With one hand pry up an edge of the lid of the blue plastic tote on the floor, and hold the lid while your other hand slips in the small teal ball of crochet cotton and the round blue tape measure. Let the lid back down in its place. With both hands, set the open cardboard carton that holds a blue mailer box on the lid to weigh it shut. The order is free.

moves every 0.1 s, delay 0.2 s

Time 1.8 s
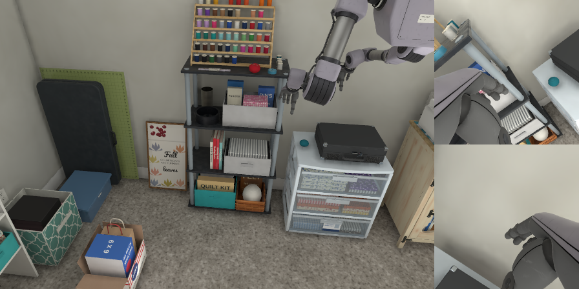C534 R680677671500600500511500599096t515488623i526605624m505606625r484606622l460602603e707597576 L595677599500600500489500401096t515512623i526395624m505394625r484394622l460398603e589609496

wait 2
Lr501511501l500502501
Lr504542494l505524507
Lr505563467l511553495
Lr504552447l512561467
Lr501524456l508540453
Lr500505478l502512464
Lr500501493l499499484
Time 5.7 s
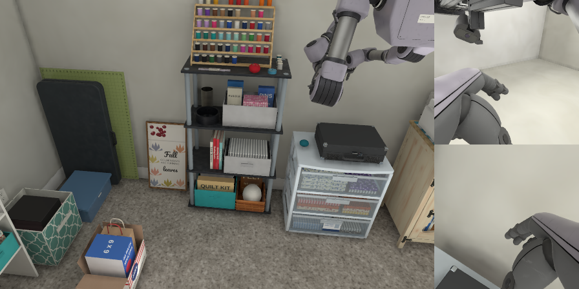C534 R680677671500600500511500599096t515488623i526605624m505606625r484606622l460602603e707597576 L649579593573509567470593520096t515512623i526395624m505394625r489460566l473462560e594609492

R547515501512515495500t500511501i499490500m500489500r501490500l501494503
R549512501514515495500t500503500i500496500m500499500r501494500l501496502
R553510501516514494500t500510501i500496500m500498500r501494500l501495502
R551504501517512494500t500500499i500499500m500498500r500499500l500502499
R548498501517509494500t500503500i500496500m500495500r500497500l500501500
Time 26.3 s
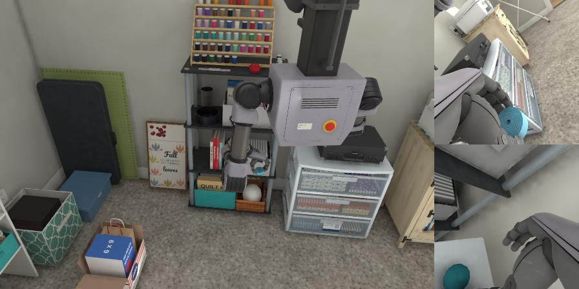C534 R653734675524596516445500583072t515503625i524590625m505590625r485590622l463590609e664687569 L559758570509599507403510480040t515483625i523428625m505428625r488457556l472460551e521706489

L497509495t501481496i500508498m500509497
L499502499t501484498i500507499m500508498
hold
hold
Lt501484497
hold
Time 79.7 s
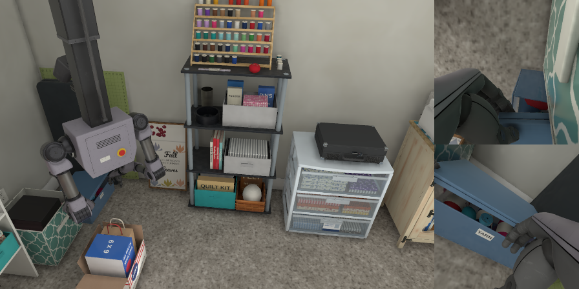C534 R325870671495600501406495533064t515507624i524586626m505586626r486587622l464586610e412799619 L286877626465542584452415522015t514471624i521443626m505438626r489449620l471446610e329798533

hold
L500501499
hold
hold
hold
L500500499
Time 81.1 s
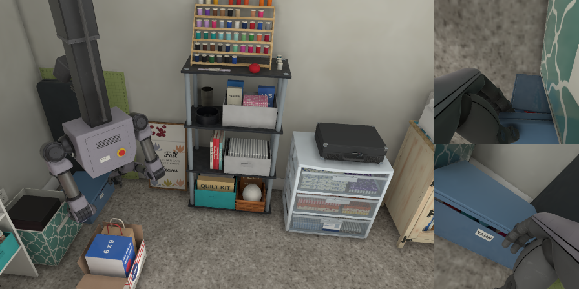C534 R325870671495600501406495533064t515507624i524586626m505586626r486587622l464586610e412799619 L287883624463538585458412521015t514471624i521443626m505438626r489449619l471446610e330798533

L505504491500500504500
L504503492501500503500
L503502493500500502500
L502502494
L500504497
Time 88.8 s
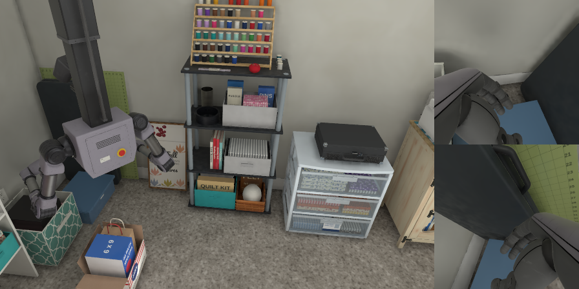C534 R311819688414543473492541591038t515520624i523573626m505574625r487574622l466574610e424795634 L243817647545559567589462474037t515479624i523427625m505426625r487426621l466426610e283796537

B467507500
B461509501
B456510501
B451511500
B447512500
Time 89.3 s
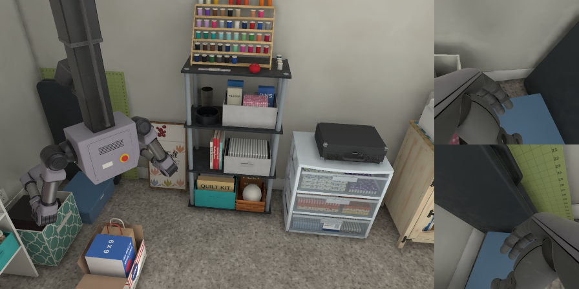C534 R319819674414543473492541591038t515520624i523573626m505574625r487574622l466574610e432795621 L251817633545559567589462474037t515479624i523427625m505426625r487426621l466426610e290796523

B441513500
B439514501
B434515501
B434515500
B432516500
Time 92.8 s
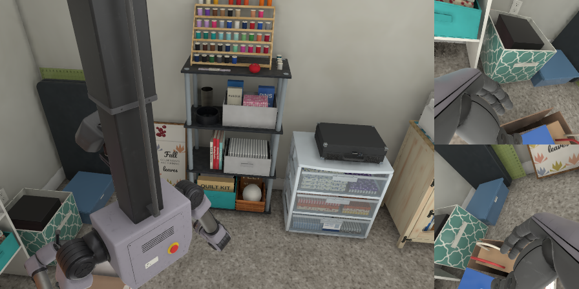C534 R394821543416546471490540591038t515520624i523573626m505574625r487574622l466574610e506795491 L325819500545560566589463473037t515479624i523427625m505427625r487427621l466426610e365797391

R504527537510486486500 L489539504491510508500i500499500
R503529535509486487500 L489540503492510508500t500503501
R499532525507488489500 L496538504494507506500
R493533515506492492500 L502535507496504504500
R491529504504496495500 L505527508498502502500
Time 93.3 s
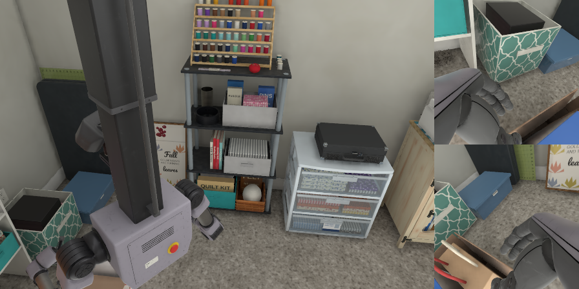C534 R396836561437568461475530592036t515521624i523572626m505573625r487573622l466573610e496794506 L319839501546575548588470462035t515478624i523428625m505428625r487427621l467427610e364797400

R491522498 L505520507
R494511498 L503509504
L502503501
hold
hold
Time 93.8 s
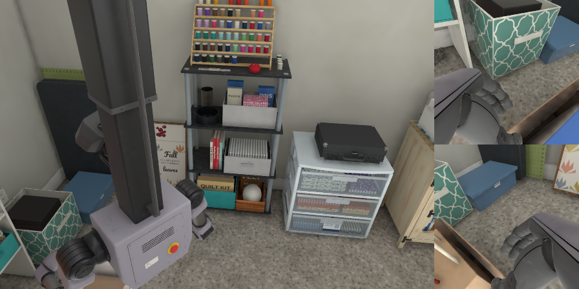C534 R393849564446574460469527591036t515521624i523572626m505573625r487573622l466573610e486796507 L321852504546578543587472460035t515478624i523428625m505428625r487427621l467427610e367798407

hold
L500500500
L499500500
hold
hold
hold
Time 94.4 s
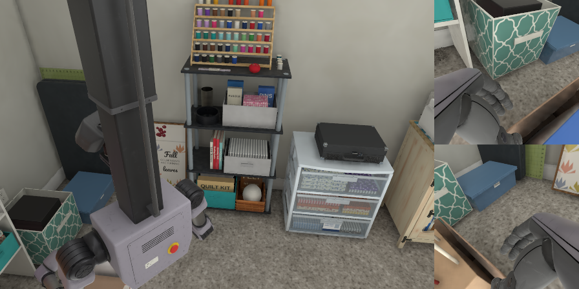C534 R393849564446574461470527592036t515521624i523572626m505573625r487573622l466573610e486796507 L321852504545578543587472460035t515478624i523428625m505428625r487427621l467427610e367798407

R495507498499500500500 L502507503
R490514496499500501500 L505514507
R488516496 L506517508
R490515497 L505515507
R492514497 L505514506
R494513497t500501500i500497500m500498500r500498500 L505512505t500498500i500501500m500502500r500501500
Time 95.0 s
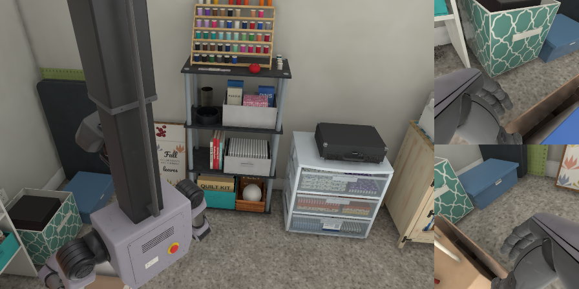C534 R390853563446574460469527591036t515521624i523572626m505573625r487573622l466573610e482797506 L322856506546578543587472460035t515478624i523428625m505428625r487427621l467427610e368798409

R496508498t500505500i499494500m500495500r500495500l501496500 L503508504t500495500i500504500m500505500r500504500l501504500
R498504499i499494500m500495500 L501504502t500495500m500505500r500504500
R499502500t500505500i499493500m500495500r500495500 L500502501t500495500i500504500m500505500r500504500
Rt500504500i499493500m500495500r500495500l501495499 Lt500496500i500504500m500505500r500504500l501505500
Rt500504500i499493500m500495500r500495500l501494499 Lt500496500i500504500m500505500r500504500l501506500
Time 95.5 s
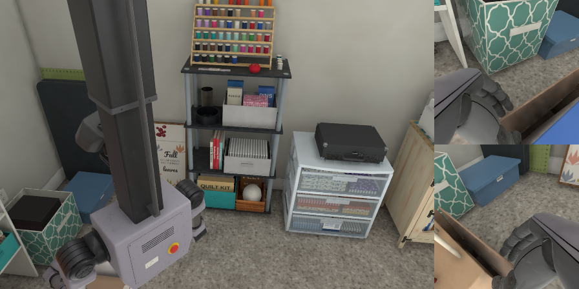C534 R387859562445574460469527591028t515525624i522567626m505569625r487569622l467570610e478798505 L324862509545578543587472460028t515475624i522431625m505432625r487430621l467430610e369798413

Rt500504500i499493499m500495500r500495500 Lt500496500i500504500m500505500r500504500l501506499
Rt500504500m500495500r500495500l501496500 Lt500496500i500504500m500505500r500504500l501507499
Rt500504500i500498499m500495500r500495500l501496500 Lt500496500i500504500m500505500r500504500l501506500
Rt500504500m500495500r500495500 Lt500496500i500504500m500505500r500504500
Rt500505500m500495500r500495500l501496500 Lt500495500i500505500m500505500r500504500l501504500
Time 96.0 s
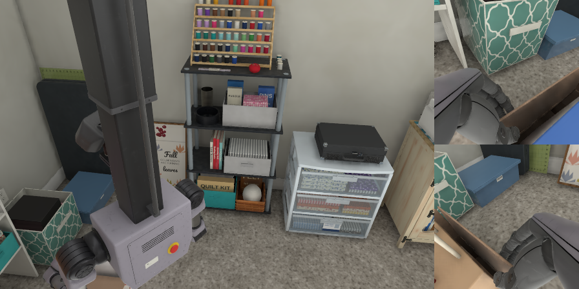C534 R386859562445574460470527591015t515530624i522560626m505561625r488562622l468564609e477798505 L324862509545578543587472460016t515469624i522437625m505439625r488436621l469438609e369798413

Rt500505500i500499500m500495500r500495500l501496500 Lt500495500i500505500m500505500r500504500l501506500
Rt500505500m500494500r500495500 Lt500495500i500505500m500505500r500504500l501506500
Rt500501500m500499500r500496500l501496500 Li500505500m500504500r500504500
R500499499t501510497i499493498m500496498l501495500 L500499500t500500499m500501500r500504500
R500493499t502521492i499488496m500494496 L500493499t501489496i500505498m500503498r501507500l501503500
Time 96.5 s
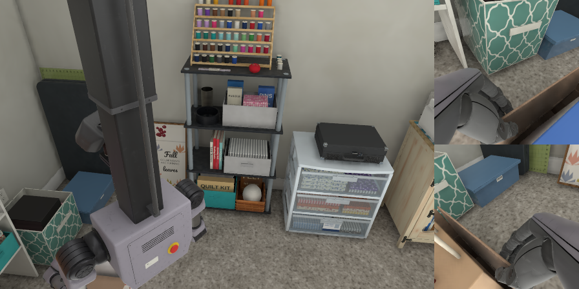C534 R386859562445574460470527591007t515536625i522560626m505556626r489554622l470558609e477798505 L325862509545578543587472460003t515463625i521443625m505447626r488442621l470446610e369798413

R500485500t503527487i499485493m500490494 L501485500t502478491i499510495m500505496r501507500
R500478501t503524489i499484493m500489494 L500479500t503470487i499514494m500508496
R500472502i499483493m500487493r500495498l500499500 L499473502500500500500t504472487i499514494
R499465502 L498466502m500508496
R499460502 L497460502t504474488i499515493r500504498
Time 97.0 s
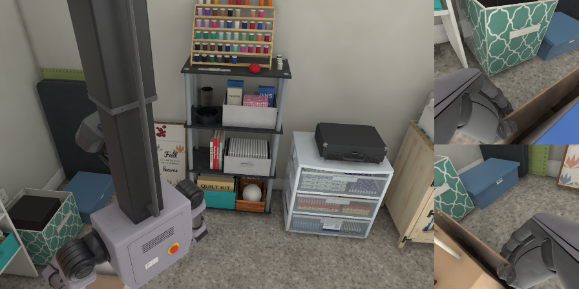C534 R387854561445574461470526592002t516541623i521559625m505557626r489552622l471553609e480798504 L325857508545578543587472460000t515461624i521445625m505448625r489451622l471450610e369798411

R500458501 L497458501m500509495
R500457501 L498457500
R500458502 L499458500
R500458502 L498458501
R500459502 L498458501
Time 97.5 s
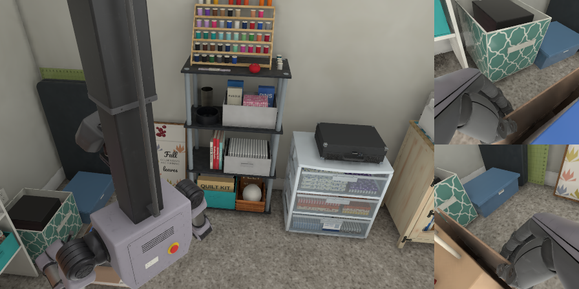C534 R387837561445574462471526592001t516541623i521558625m505557626r489551621l471552609e485796507 L325840509545578543587472460000t515460624i521445625m505448625r489452621l471450610e368798409

R500459502t502522491m500487494 L497458501
R500464502 L497464501
R500473502 L498473501
R500484501 L498484500
hold
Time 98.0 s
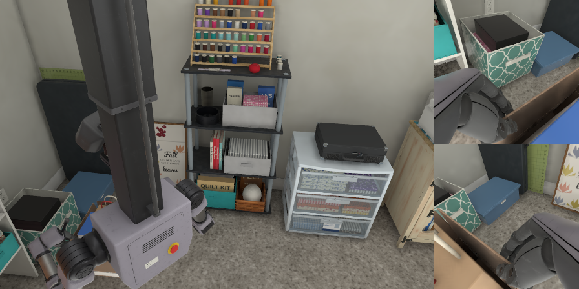C534 R387814562445574462471526592001t516541623i521558625m505556626r489550621l471552609e486793514 L325817509545578543587472460000t515460624i521445625m505448625r489452621l471450610e363796410

hold
hold
hold
L498498501 B504498500
Rt501522490 B510495499
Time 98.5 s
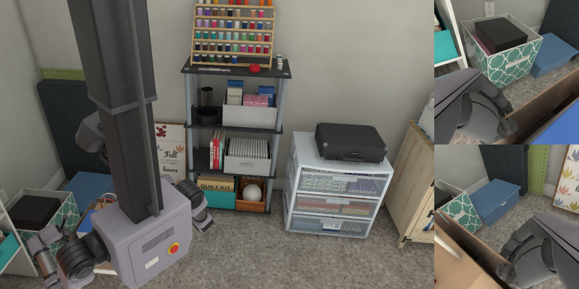C534 R387810561445574462471526592001t516541623i521558625m505556626r489550621l471552609e486793515 L325813509545578543587471460000t515460624i521445625m505448625r489452621l471450610e362796410

B517492499
B525489499
B532486498
B538483497
B543481497
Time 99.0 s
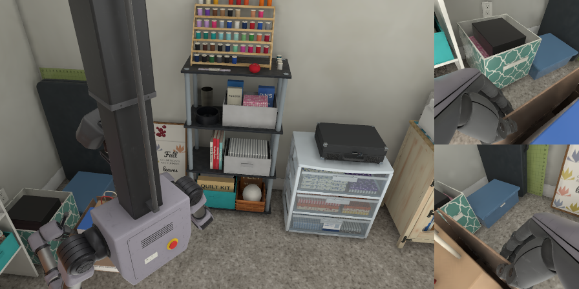C534 R386811566445574462471526592001t516541623i521558625m505556626r489550621l471552609e484793522 L324814513545578543587471460000t515460624i521445625m505448625r489452621l471450610e359796418

B549478497
B553476497
B557474497
B560473497
Rt501521491m500486493 B562472496
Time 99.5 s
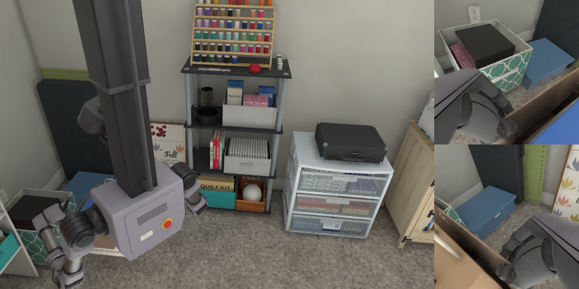C534 R379811591445574462472526592001t516541623i521558625m505556626r489550621l471552609e477793547 L316813539546578542587471459000t515460624i521445625m505448625r489452621l471450610e351796444

B564471496
B566470496
B565471496
B564471496
B562471496
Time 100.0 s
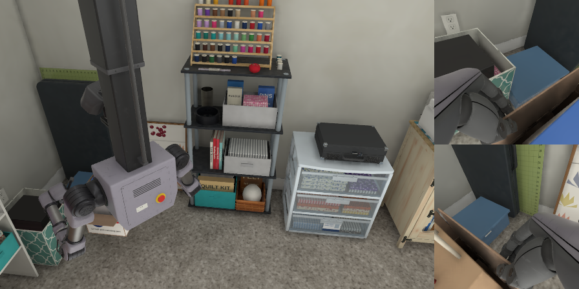C534 R370811627444574463473526593001t516541623i521558625m505556626r489550621l471552609e467793582 L306813576546578542586472458000t515460624i521445625m505448625r489452621l471450610e340796480

B560472496
B557474497
B553476497
B549478497
B544481497
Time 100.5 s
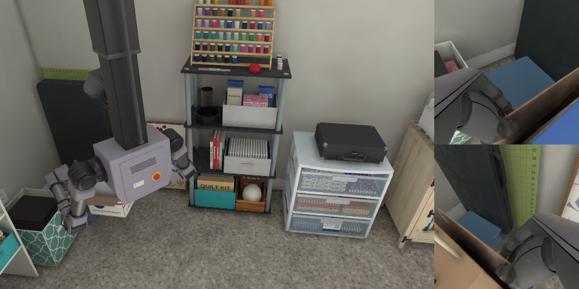C534 R361810664444574464475526593001t516541623i521558625m505556626r489550621l471552609e458793617 L297813614547578541585472456000t515460624i521445625m505448625r489452621l471450610e329796517

B538483498
B532485498
Rt500520491m500486492 B524489498
B518492499
B511495499
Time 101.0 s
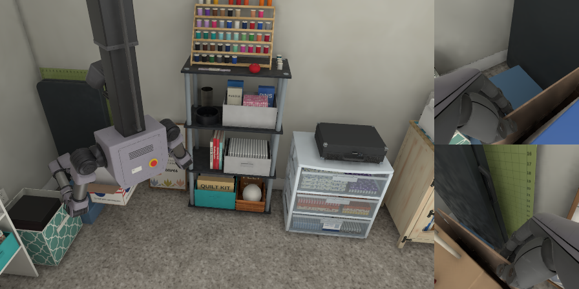C534 R355810690443574465475526593001t516541623i521558625m505556626r489550621l471552609e452793640 L290813640547578541585472456000t515460624i521445625m505448625r489452621l471450610e322796541

B506499500
B508505500
B517513500
B529522500
B540528500
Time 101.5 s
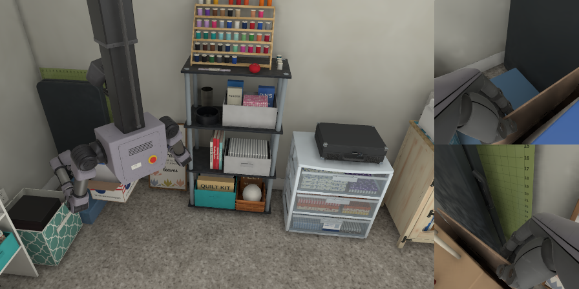C534 R353811697444575465476526593002t515540623i521558625m505556626r489550621l471552609e449793646 L289813648548578541585471455000t515460624i521445625m505448625r489452621l471450610e319796548

B547533500
B550535501
B547534501
B543531500
B535525500
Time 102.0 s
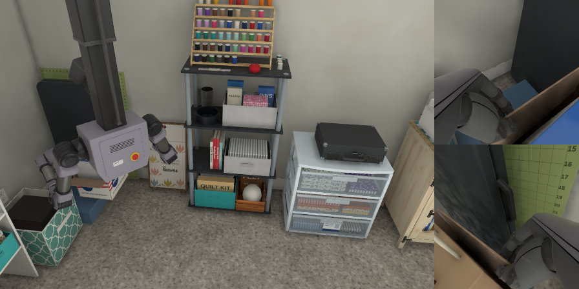C534 R326810704443574465476526594002t515540623i521558625m505556626r489550621l471552609e424793652 L262813655547578541585472455000t515460624i521445625m505448625r489452621l471450610e294796554

B518511500
hold
hold
hold
hold
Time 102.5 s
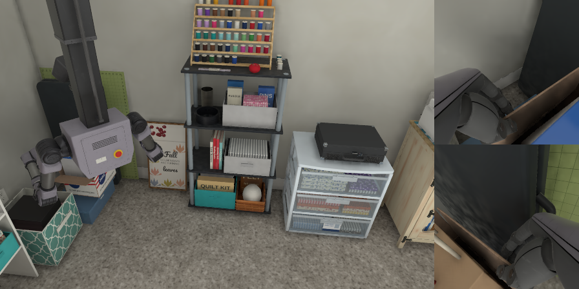C534 R307810709443574465475525594002t515540623i521558625m505556626r489550621l471552609e407793657 L243812660547578541585472455000t515460624i521445625m505448625r489452621l471450610e277796559

hold
hold
hold
hold
hold
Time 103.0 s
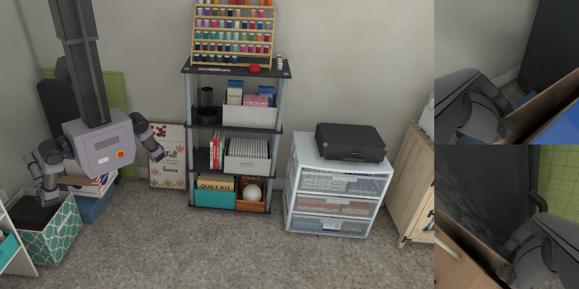C534 R310810708443574465476526593002t515540623i521558625m505556625r489550621l471552609e408793657 L245813659547578541585472456000t515460624i521445625m505448625r489452621l471450610e278796559

hold
Lt502474488i499515493m500507496r500502499
R492499501500500500500 L491499500
R485503499 L484503499
R479506497 L478506496
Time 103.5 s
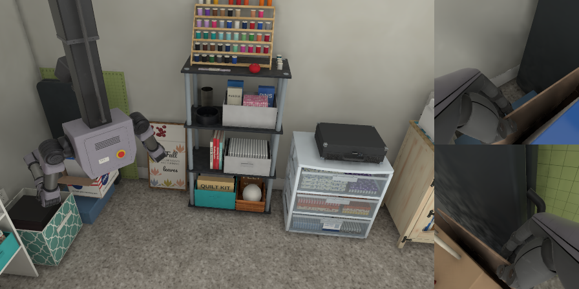C534 R311811708443574465476526593002t515540623i521558625m505556625r489550621l471552609e408793657 L246813659548578541585471456000t515460624i521445625m505448625r489452621l471450610e278796559

R476507496 L474506495
R474506496 L472506496
R475506497 L473506497
R478507498 L476507497
R480508498 L478508497
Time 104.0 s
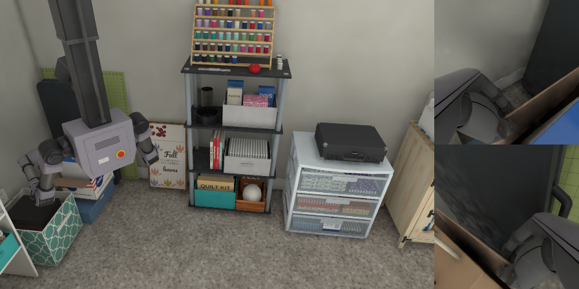C534 R300814706443575466477525594001t515540623i521557625m505556625r489550621l471552609e396796653 L236817657548578541585471456000t515460624i521445625m505448625r489452621l471450610e271793557

R485510498 L483510497
R492511499t502520492i499485494m500486492 L490511498
R498510501 L496511500
R501509502 L500509501
R501508502t501510496i499492497m500493496r500499500 L500508501t502487495i499508497m500504498r500501500
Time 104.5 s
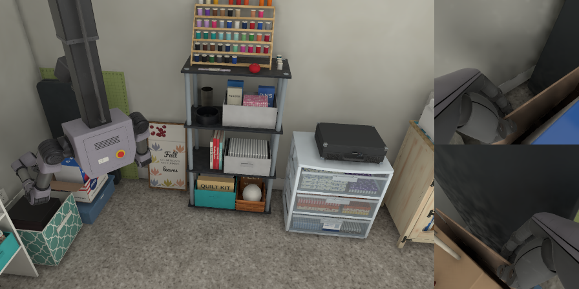C534 R291819705443575466477525594001t515540623i521557625m505556625r489550621l471552609e386797649 L227822655548578541585471455000t515460624i521445625m505448625r489452621l471450610e266791556

R500506501t499500500i500501500m500500501r500501500 L499505501t500501500i500501500m500501500r500500501
Rt500499500m500501500l500501500 Li500499500m500499500r500499500l500499500
Ri500501500m500502500r500501500 L499504498m500498500r500498500
Rt500499500r500501500l500502500 Lt499499499i500498500l500498500
Ri500501500m500502500r500502500l500502500 Li500498500m500498500r500498500l500498500
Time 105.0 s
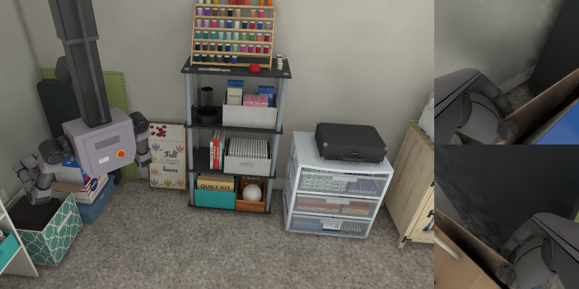C534 R291823706443575465476525594004t515538623i522559625m505556626r489551621l471552609e386797648 L226825656547578541585472455002t515464625i521445625m505448625r489452622l471450610e267791556

R499500500t500495500i500504500m500505500r500505500l499505500 Lt499503499i501495500m500494500r500495500l499495500
Rt500491500i501509499m500510500r499508499l498510500 Lt499507499i501491500m500490500r499487501l498492500
Rt500490501i501510500m500510500r499512500l497514500 Lt499512500i501489501m500487501r498483501l496482500
Rt500492501i501506500r499509500 Lt500511500r499488500l497487500
Ri500501500r499509501 Lt500505500i500496500r499492500
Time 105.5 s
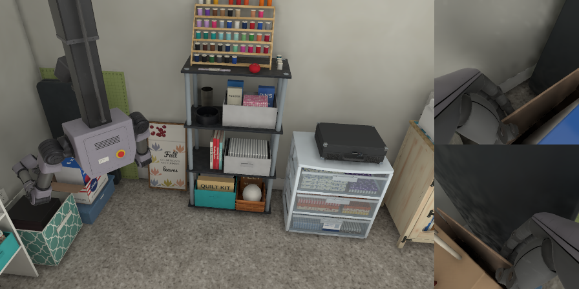C534 R291823705443574465476526593014t515534623i522563625m505562625r488556621l470558609e386797649 L226826656548578541585472455012t515467624i522439625m505441625r489445621l470445609e267791556

Ri500499500 Lt501500500m500498500l499497500
Rl500501500 Lr500498500
R501500500 L501499501
Rr500501500
hold
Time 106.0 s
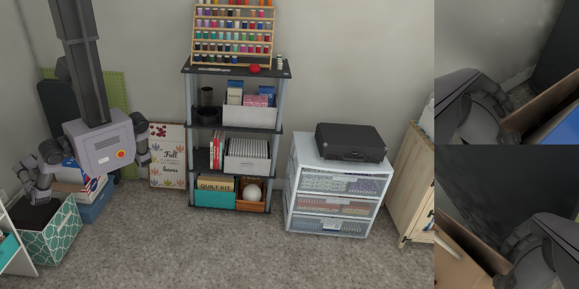C534 R291823705443574465476526593028t515526624i522569625m505569625r487568622l467569609e386797649 L226826656548578541585472455028t515475624i522431625m505432625r487431622l467431610e267791556

hold
R505491499 L497492495
R510482498 L495483490
R512479497 L494479488
R513478496 L494478488
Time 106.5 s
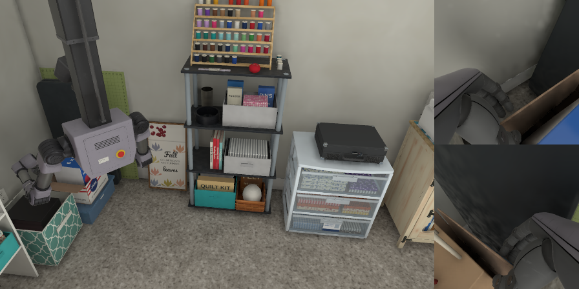C534 R293821705443575465476526594028t515526624i522569625m505569625r487569622l467569609e388797649 L226824654547578541585472455028t515475624i522431625m505432625r487431622l467431610e267791556

R516474493 L492474486
R518470490 L491470484
R519468488 L491467482
R519468488 L491467481
R516473490 L493473485
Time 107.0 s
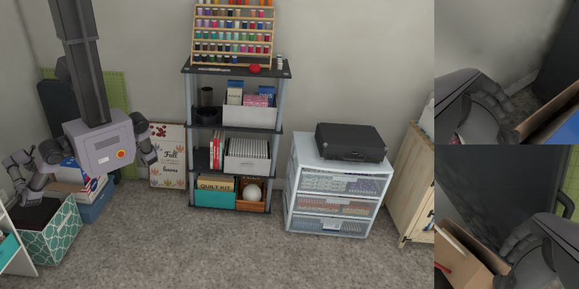C534 R301807701443575465476526594028t515526624i522569625m505569625r487569622l467569609e396796651 L222810647547578541585472456028t515475624i522431625m505432625r487431622l467431610e260787548

R511480493 L495480490
R506488497 L497488494
hold
R500500500
hold
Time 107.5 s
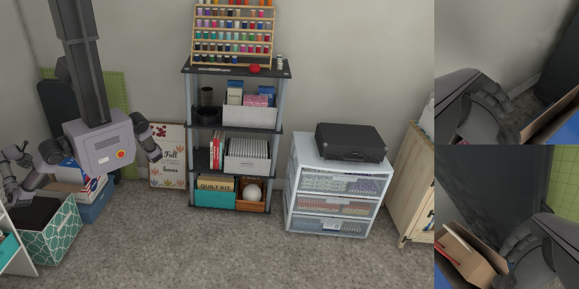C534 R307796698443575465476526594028t515526624i522569625m505569625r487569622l467569609e403794656 L219798640547578541585472455028t515475624i522431625m505432625r487431622l467431610e252781542

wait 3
L499501500
hold
L500500500
hold
hold
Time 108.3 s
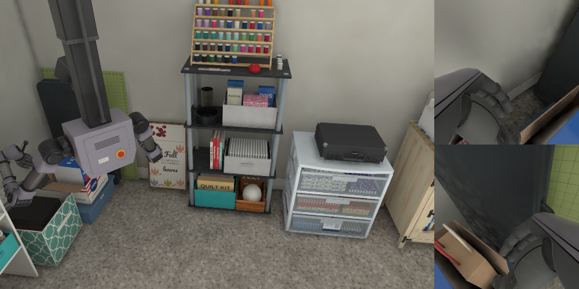C534 R307796698443574465476526593028t515526624i522569625m505569625r487569622l467569609e403794656 L219799640548578541585472455028t515475624i522431625m505432625r487431622l467431610e252781542

hold
hold
hold
hold
hold
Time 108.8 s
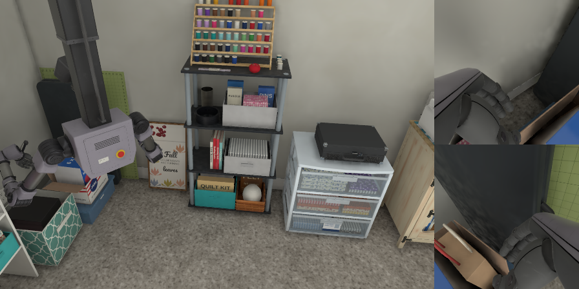C534 R307796698443574465476526593028t515526624i522569625m505569625r487569622l467569609e403794656 L219799640548578541585472455028t515475624i522431625m505432625r487431622l467431610e252781542

done
